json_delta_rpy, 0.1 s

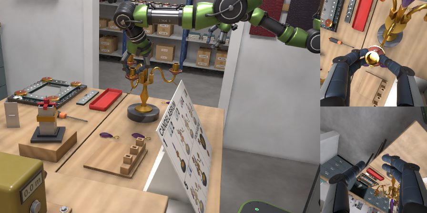R 565 -138 315, 41 2 -91, -80 49 -35, 38, tips 0 -28 146, 12 27 146, -12 27 146. L 685 376 256, 35 -23 -91, -82 -54 -19, 22, tips 0 20 145, 12 -20 147, -12 -19 147. Base. Camera 30 1324 602, 44 -81 -39, -86 -51 9

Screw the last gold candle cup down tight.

{"left": {"position": {"x": 0.3, "y": -0.8, "z": 0.2}, "rotation": {"roll": 0.2, "pitch": 0.6, "yaw": 10.4}, "grip": 0.22, "index": {"index_x": 0.0, "index_y": -1.2, "index_z": 0.1}}}
